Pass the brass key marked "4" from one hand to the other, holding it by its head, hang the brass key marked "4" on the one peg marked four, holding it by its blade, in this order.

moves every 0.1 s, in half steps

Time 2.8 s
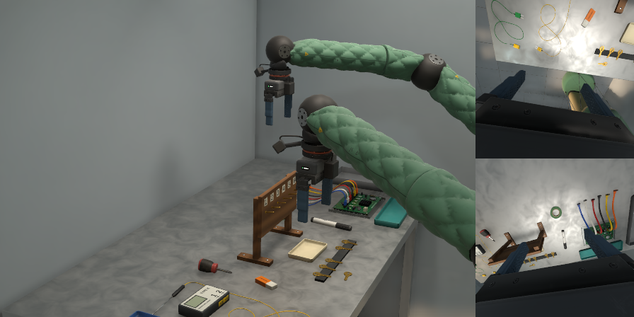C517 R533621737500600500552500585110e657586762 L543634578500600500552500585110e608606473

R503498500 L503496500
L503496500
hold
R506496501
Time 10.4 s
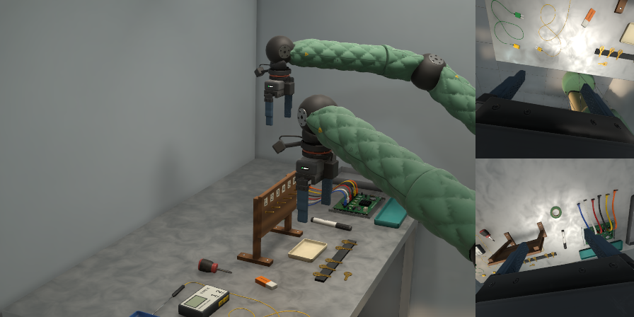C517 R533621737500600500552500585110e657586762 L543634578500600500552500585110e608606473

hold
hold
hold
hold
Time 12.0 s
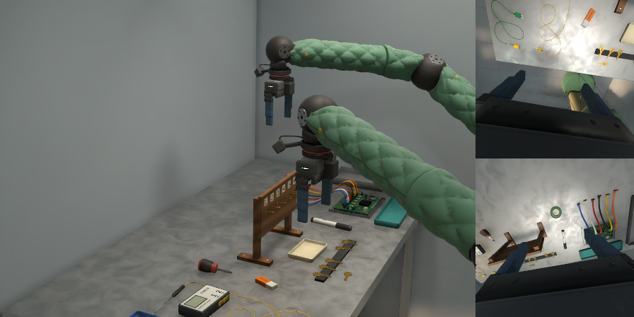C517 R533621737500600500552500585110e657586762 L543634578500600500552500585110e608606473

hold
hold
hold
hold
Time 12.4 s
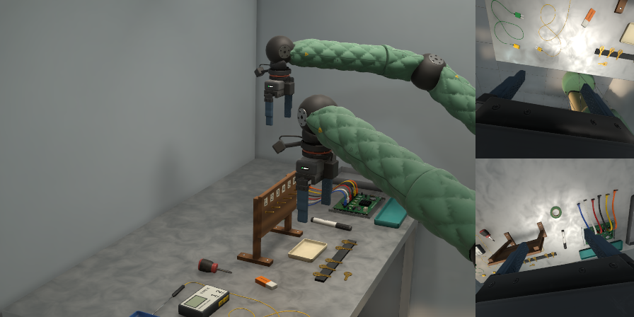C517 R533621737500600500552500585110e657586762 L543634578500600500552500585110e608606473

hold
hold
hold
hold
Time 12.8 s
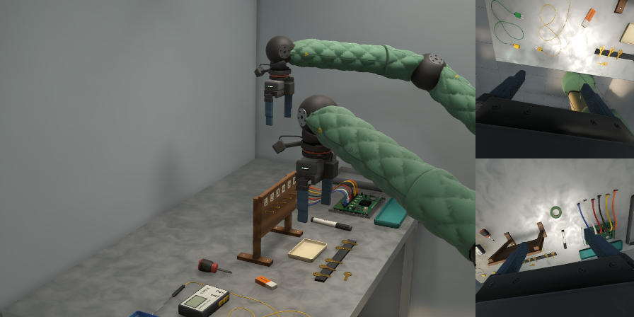C517 R533621737500600500552500585110e657586762 L543634578500600500552500585110e608606473

hold
hold
hold
hold
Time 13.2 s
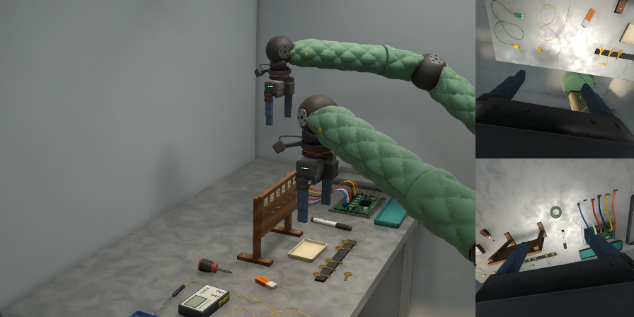C517 R533621737500600500552500585110e657586762 L543634578500600500552500585110e608606473

hold
hold
hold
hold
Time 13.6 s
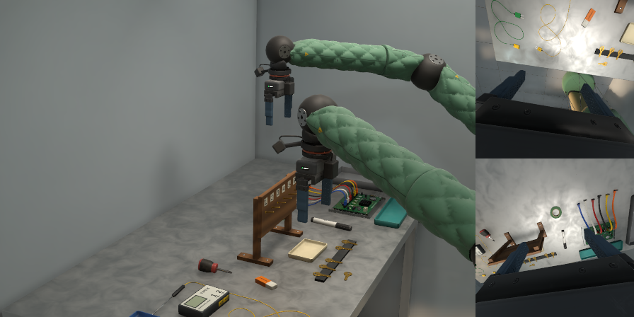C517 R533621737500600500552500585110e657586762 L543634578500600500552500585110e608606473

hold
hold
hold
hold
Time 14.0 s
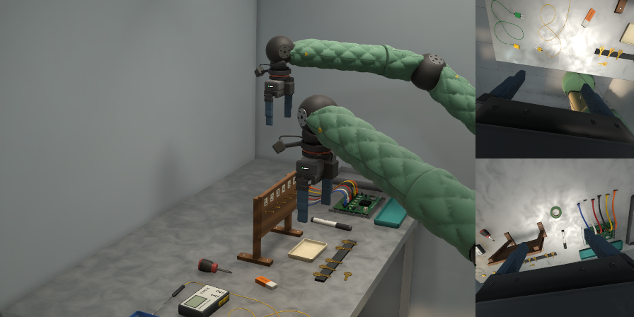C517 R533621737500600500552500585110e657586762 L543634578500600500552500585110e608606473

hold
hold
hold
hold
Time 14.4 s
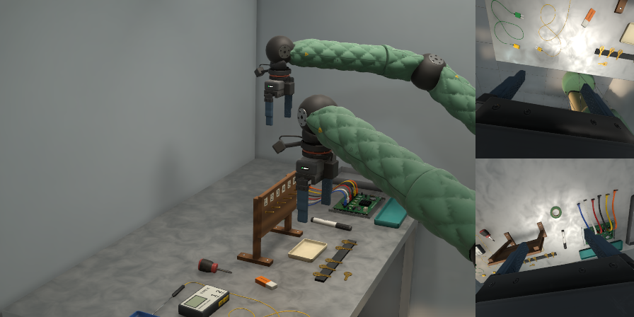C517 R533621737500600500552500585110e657586762 L543634578500600500552500585110e608606473

hold
hold
hold
hold
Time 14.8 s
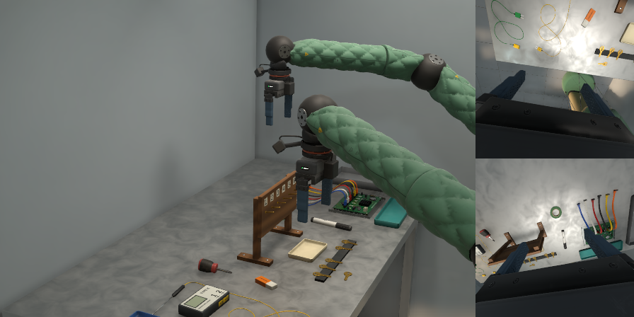C517 R533621737500600500552500585110e657586762 L543634578500600500552500585110e608606473

hold
hold
hold
hold
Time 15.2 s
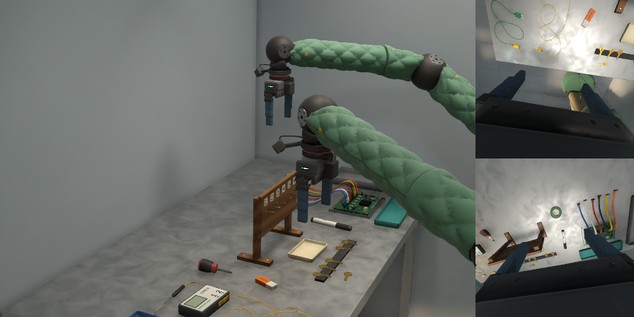C517 R533621737500600500552500585110e657586762 L543634578500600500552500585110e608606473

hold
hold
hold
hold
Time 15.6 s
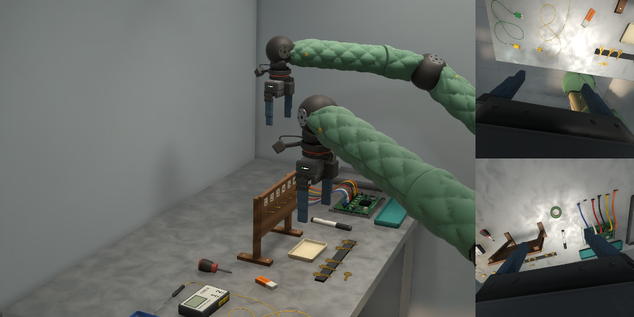C517 R533621737500600500552500585110e657586762 L543634578500600500552500585110e608606473

hold
hold
hold
hold
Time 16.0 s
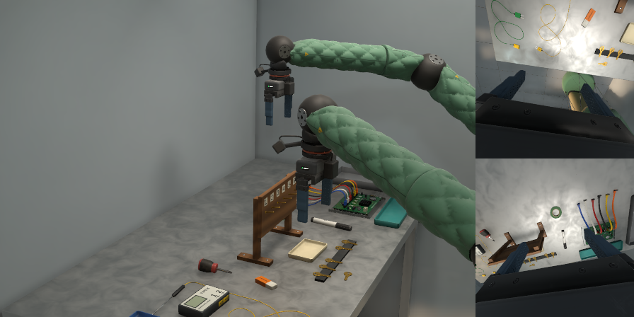C517 R533621737500600500552500585110e657586762 L543634578500600500552500585110e608606473

hold
hold
hold
hold
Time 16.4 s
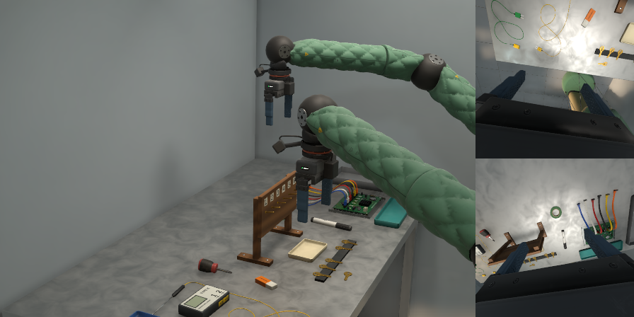C517 R533621737500600500552500585110e657586762 L543634578500600500552500585110e608606473

hold
hold
hold
hold
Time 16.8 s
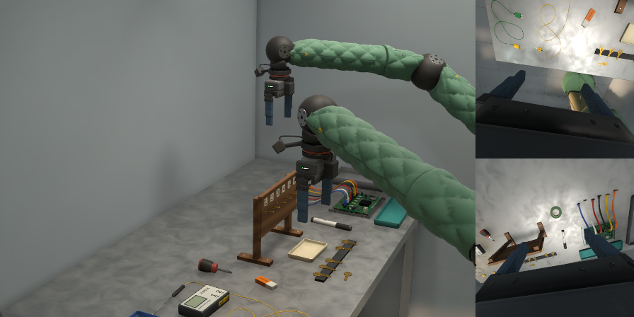C517 R533621737500600500552500585110e657586762 L543634578500600500552500585110e608606473

hold
hold
hold
hold
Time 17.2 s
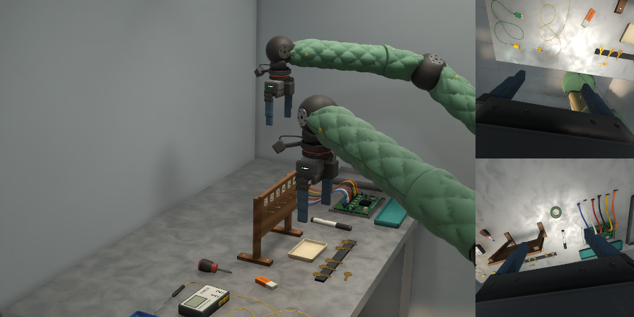C517 R533621737500600500552500585110e657586762 L543634578500600500552500585110e608606473

hold
hold
hold
hold
